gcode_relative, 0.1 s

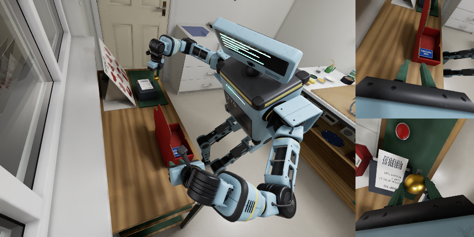R 466 -434 125, -1 -1 -100, -82 -58 2, 50. L 583 234 182, -3 -71 -70, -100 4 0, 30. Base. Camera 775 488 734, -37 -61 -71, -92 37 16

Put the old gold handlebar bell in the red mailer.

T1 G91 G1 X1.0 Y23.1 Z-0.3 A-0.1 B0.0 C2.4 S42.0
